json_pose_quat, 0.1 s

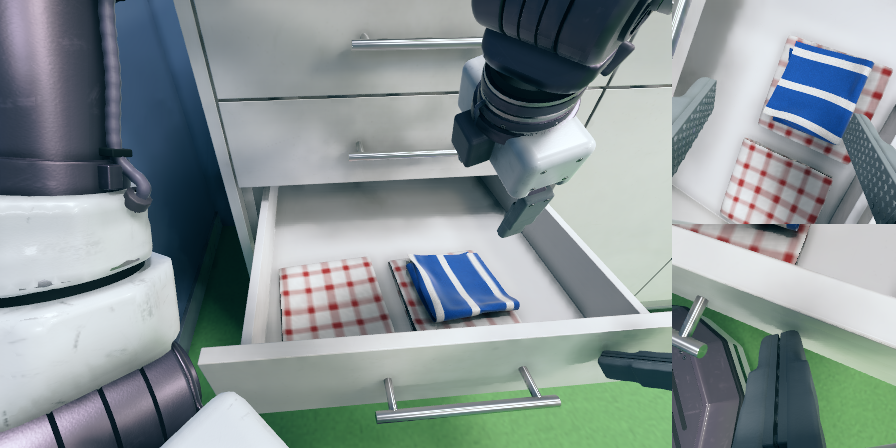R 440 -61 52, 10 64 -76, 99 -17 -1, 0. L 452 117 207, 48 10 -87, -52 -77 -37, 90. Head 40 41. Camera 117 54 416, 57 49 -66, 65 -76 0
{"right": {"position": [0.440, -0.061, 0.052], "rotation": [0.225, -0.718, -0.604, -0.262], "gripper": 0.000}, "left": {"position": [0.452, 0.117, 0.207], "rotation": [0.128, -0.915, 0.314, -0.217], "gripper": 0.090}, "head": [0.703, 0.721]}

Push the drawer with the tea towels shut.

{"right": {"position": [0.451, -0.049, 0.052], "rotation": [0.224, -0.718, -0.604, -0.263]}, "left": {"position": [0.452, 0.117, 0.206]}, "head": [0.703, 0.723]}
